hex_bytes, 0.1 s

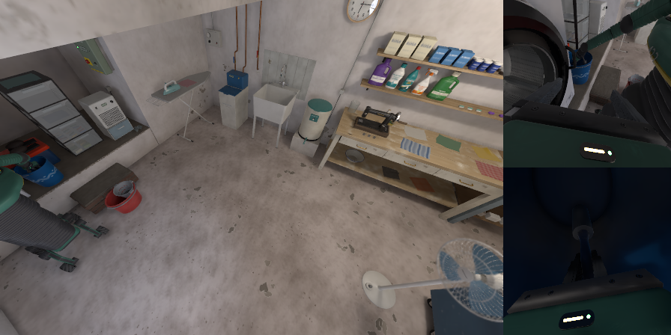R -2385 1579 1210, -38 84 40, -71 1 -70, 21. L -2354 1188 573, 14 51 85, 95 16 -26, 110. Base. Camera 2139, 3 77 63, 100 -4 0

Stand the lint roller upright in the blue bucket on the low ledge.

8037FD7FE800800800765800800800800800800000800800800
